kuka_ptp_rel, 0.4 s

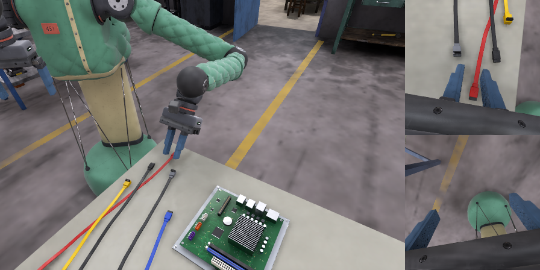R joints 97 25 -84 112 -81 96 -92, 638 64 219, 0 0 -100, 0 -100 0, 110. L joints 21 62 -17 116 73 -70 -7, 730 415 37, 47 -38 -80, -63 -78 0, 26. Torso joints 584. Camera 1224 461 505, -77 7 -64, 12 99 -3

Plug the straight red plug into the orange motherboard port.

R: PTP_REL {A1 0.03, A2 0.01, A3 0.01, A4 0.05, A5 0.01, A6 0.02, A7 0.07}
L: PTP_REL {A1 11.10, A2 -1.93, A3 -8.50, A4 -2.12, A5 -1.23, A6 -18.01, A7 3.31}
